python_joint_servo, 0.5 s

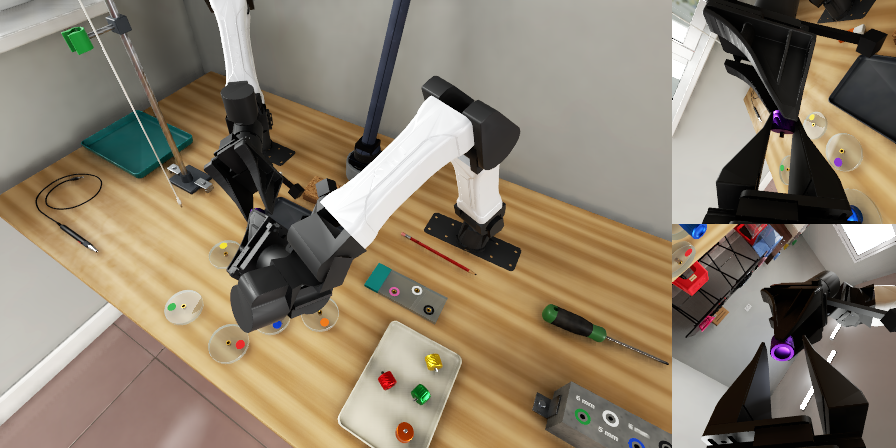R joints 43 -13 155 -53 94 31, 350 -17 174, 78 62 2, -54 66 52, 40. L joints 22 26 91 40 20 50, 359 -7 178, -24 -92 -31, -36 38 -85, 24. Camera 618 312 634, -53 -35 -77, -54 84 -1
right.servo_j([0.750, -0.224, 2.705, -0.934, 1.648, 0.547])
right.gripper.move(0.040)
left.servo_j([0.386, 0.455, 1.596, 0.703, 0.345, 0.865])
left.gripper.move(0.024)

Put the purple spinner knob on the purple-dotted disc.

right.servo_j([0.748, -0.223, 2.703, -0.930, 1.651, 0.547])
right.gripper.move(0.014)
left.servo_j([0.385, 0.455, 1.599, 0.692, 0.340, 0.873])
left.gripper.move(0.047)
